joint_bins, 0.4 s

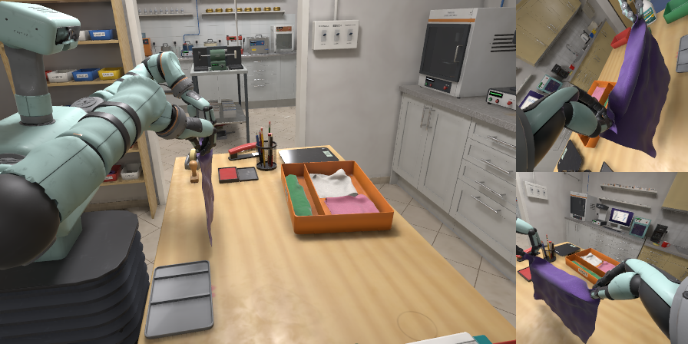R joints 91 83 -53 136 -111 64 -111, 390 -86 1193, -4 56 -82, 98 17 7, 0, tips 14 35 106, 18 46 106, 4 42 107. L joints 99 82 -59 136 111 -84 77, 390 140 1163, 7 0 -100, -87 50 -6, 0, tips 13 -35 103, 17 -46 104, 4 -44 105. Torso joints 262. Base. Camera 432 -791 1448, 11 90 -41, 99 -13 -3

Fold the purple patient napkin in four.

121 126 124 128 119 122 130 0 128 128 128 128 128 128 128 128 128 120 126 126 128 116 133 127 1 128 128 128 128 128 128 128 128 128 128 128 128 128
